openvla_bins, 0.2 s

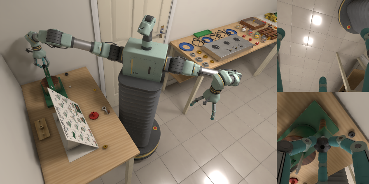R -737 -209 1358, -8 68 73, 66 -52 54, 26, tips 0 -22 146, 17 11 146, -18 10 146. L 413 96 1079, -8 68 73, -97 -22 10, 142, tips 0 82 147, 71 -41 147, -71 -41 147. Base. Camera 1113, 7 -68 -73

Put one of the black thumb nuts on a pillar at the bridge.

128 130 131 128 128 128 21 128 128 128 128 128 128 128 128 128 128 128 128 128 128 128 255 128 128 128 128 128 128 128 128 128 128 128 128
